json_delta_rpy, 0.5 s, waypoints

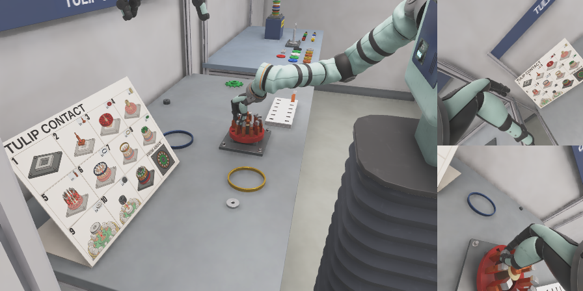R 483 -239 93, 3 -2 -100, 84 -55 4, 0, tips 13 30 105, 13 48 106, 5 38 53. L 466 277 500, 0 0 -100, -99 -14 0, 81, tips 13 10 103, 18 -89 104, 3 -89 105. Base. Camera 266 684 563, 25 -82 -51, -95 -30 1

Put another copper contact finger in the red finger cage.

{"right": {"position": {"x": 0.0, "y": 0.1, "z": 0.5}, "grip": 0.12, "thumb": {"thumb_x": -0.1, "thumb_y": -6.2, "thumb_z": 0.1}, "index": {"index_x": -0.8, "index_y": 6.9, "index_z": -0.4}, "middle": {"middle_x": 0.0, "middle_y": 0.0, "middle_z": 2.0}}, "left": {"position": {"x": -0.2, "y": 0.0, "z": 0.1}}, "base": {"forward": 0.0, "left": -0.1, "turn_left": 0.0}}
